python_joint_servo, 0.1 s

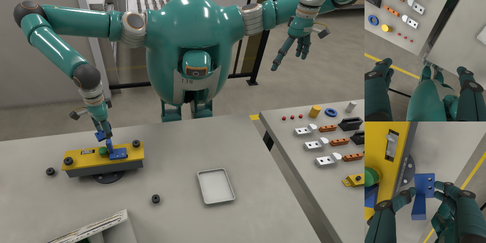R joints 71 105 -69 129 -83 74 17, 320 -380 939, -2 -1 -100, -91 -41 3, 33, tips 0 -26 145, 12 25 146, -12 24 146. L joints 109 95 -61 128 -55 102 -2, 300 270 1152, 1 0 -100, 42 -91 1, 126, tips 0 75 145, 12 -74 147, -12 -74 147. Torso joints 472. Base. Camera 918 -227 1548, -70 15 -70, 19 98 2
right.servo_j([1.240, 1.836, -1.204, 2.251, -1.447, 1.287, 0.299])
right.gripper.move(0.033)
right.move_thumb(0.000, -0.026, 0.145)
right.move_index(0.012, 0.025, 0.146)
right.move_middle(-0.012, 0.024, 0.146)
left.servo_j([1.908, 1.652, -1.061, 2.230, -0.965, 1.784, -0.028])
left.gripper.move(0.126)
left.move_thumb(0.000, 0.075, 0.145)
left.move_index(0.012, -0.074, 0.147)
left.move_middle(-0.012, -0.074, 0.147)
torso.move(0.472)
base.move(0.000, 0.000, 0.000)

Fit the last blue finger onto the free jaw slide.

right.servo_j([1.318, 1.803, -1.133, 2.078, -1.329, 1.433, 0.359])
right.gripper.move(0.019)
right.move_thumb(0.000, -0.007, 0.139)
right.move_index(0.012, 0.011, 0.142)
right.move_middle(-0.012, 0.010, 0.142)
